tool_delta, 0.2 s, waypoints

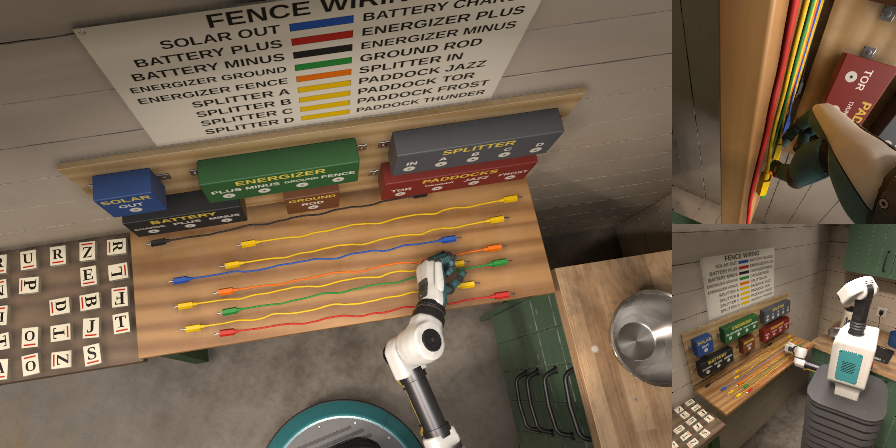R 256 1277 264, 78 45 43, -48 -1 88, 12, tips 15 28 124, 15 65 126, 6 44 75, -10 40 66, -21 39 59. Base. Camera 1293, 0 96 27, 100 0 0

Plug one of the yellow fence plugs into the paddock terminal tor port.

R502500501500500500501t500500500i499500500m500500500r500500499l501500498 B500500500
